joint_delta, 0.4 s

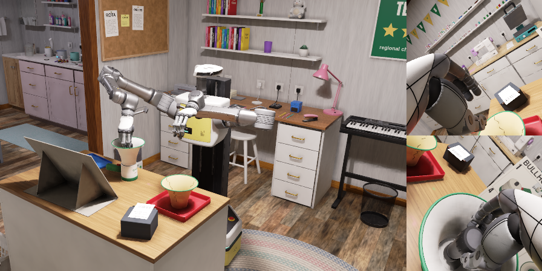R joints 114 65 -101 102 -86 50 -139, 615 -112 180, 0 0 -100, 92 39 0, 38, tips 14 22 135, 26 77 136, 7 77 136, -11 44 71. L joints 90 69 -66 136 42 -96 93, 624 189 298, 49 9 -87, -85 -15 -50, 32, tips 15 -26 134, 25 -75 135, 7 -75 135, -11 -76 131. Torso joints 530. Base. Camera 2044 1039 881, -84 -43 -33, -46 88 3

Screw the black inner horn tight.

R496497497504489495512482t503532490i498484496m499485495r500500497 L500500500500500500500501t500501500i500500499r500500500 B500500500
